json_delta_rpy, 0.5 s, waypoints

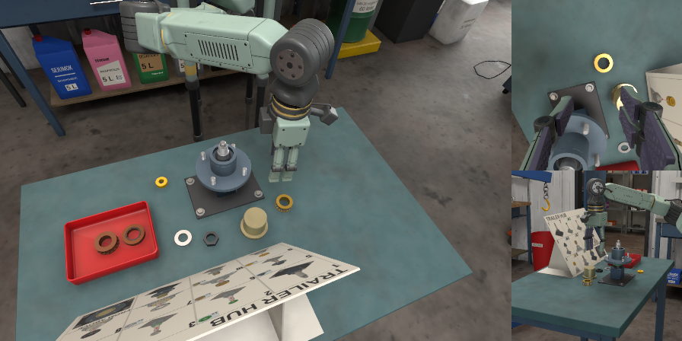R 749 44 159, -1 0 -100, 100 -2 -1, 56. Base. Camera 1107 -88 642, -57 14 -81, 15 99 7

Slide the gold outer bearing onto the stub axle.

{"arm": {"position": {"x": 14.3, "y": 31.5, "z": -99.3}, "rotation": {"roll": 0.2, "pitch": -0.3, "yaw": 0.0}}, "base": {"forward": -0.3, "left": 0.1, "turn_left": 0.0}}
